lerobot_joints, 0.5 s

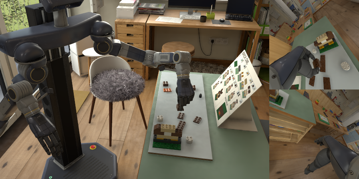R joints 99 47 -62 135 60 -100 11, 335 -329 895, 0 0 -100, 100 1 0, 96, tips 15 -12 123, 21 106 124, 4 106 125, -13 107 122, -28 104 102. L joints 49 68 -61 78 77 -78 -27, 576 241 881, -1 1 -100, -70 71 1, 16, tips 15 -24 124, 16 -65 125, 7 -45 63, -10 -42 56, -22 -42 51. Torso joints 472. Base. Camera 1083 -692 1601, -56 65 -51, 76 65 0
{"right_j1.pos": 98.8, "right_j2.pos": 47.0, "right_j3.pos": -62.3, "right_j4.pos": 134.7, "right_j5.pos": 59.8, "right_j6.pos": -100.0, "right_j7.pos": 10.7, "right_grip.pos": 100, "right_thumb_x.pos": 15.0, "right_thumb_y.pos": -12.0, "right_thumb_z.pos": 123.1, "right_index_x.pos": 21.1, "right_index_y.pos": 105.6, "right_index_z.pos": 124.2, "right_middle_x.pos": 4.0, "right_middle_y.pos": 106.3, "right_middle_z.pos": 125.3, "right_ring_x.pos": -12.5, "right_ring_y.pos": 106.7, "right_ring_z.pos": 121.6, "right_little_x.pos": -28.1, "right_little_y.pos": 104.4, "right_little_z.pos": 102.2, "left_j1.pos": 49.1, "left_j2.pos": 68.5, "left_j3.pos": -61.3, "left_j4.pos": 77.6, "left_j5.pos": 77.3, "left_j6.pos": -78.2, "left_j7.pos": -26.6, "left_grip.pos": 17, "left_thumb_x.pos": 14.7, "left_thumb_y.pos": -24.1, "left_thumb_z.pos": 124.0, "left_index_x.pos": 15.8, "left_index_y.pos": -65.1, "left_index_z.pos": 125.2, "left_middle_x.pos": 6.7, "left_middle_y.pos": -44.9, "left_middle_z.pos": 62.9, "left_ring_x.pos": -10.3, "left_ring_y.pos": -42.4, "left_ring_z.pos": 56.2, "left_little_x.pos": -21.9, "left_little_y.pos": -41.8, "left_little_z.pos": 50.6, "t1.pos": 472.1, "forward.pos": 0.0, "left.pos": 0.0, "turn_left.pos": 0.0}

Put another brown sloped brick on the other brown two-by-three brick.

{"right_j1.pos": 98.9, "right_j2.pos": 46.9, "right_j3.pos": -62.3, "right_j4.pos": 134.8, "right_j5.pos": 59.9, "right_j6.pos": -100.1, "right_j7.pos": 10.7, "right_grip.pos": 100, "right_thumb_x.pos": 14.9, "right_thumb_y.pos": -12.0, "right_thumb_z.pos": 123.1, "right_index_x.pos": 21.1, "right_index_y.pos": 105.6, "right_index_z.pos": 124.2, "right_middle_x.pos": 3.9, "right_middle_y.pos": 106.3, "right_middle_z.pos": 125.3, "right_ring_x.pos": -12.6, "right_ring_y.pos": 106.7, "right_ring_z.pos": 121.6, "right_little_x.pos": -28.2, "right_little_y.pos": 104.3, "right_little_z.pos": 102.2, "left_j1.pos": 27.1, "left_j2.pos": 75.4, "left_j3.pos": -59.4, "left_j4.pos": 57.1, "left_j5.pos": 80.9, "left_j6.pos": -75.7, "left_j7.pos": -35.1, "left_grip.pos": 0, "left_thumb_x.pos": 16.7, "left_thumb_y.pos": -41.1, "left_thumb_z.pos": 119.5, "left_index_x.pos": 17.6, "left_index_y.pos": -49.2, "left_index_z.pos": 120.0, "left_middle_x.pos": 6.8, "left_middle_y.pos": -44.9, "left_middle_z.pos": 62.9, "left_ring_x.pos": -10.3, "left_ring_y.pos": -42.8, "left_ring_z.pos": 55.8, "left_little_x.pos": -21.4, "left_little_y.pos": -41.5, "left_little_z.pos": 51.1, "t1.pos": 472.3, "forward.pos": 0.0, "left.pos": 0.1, "turn_left.pos": 0.0}
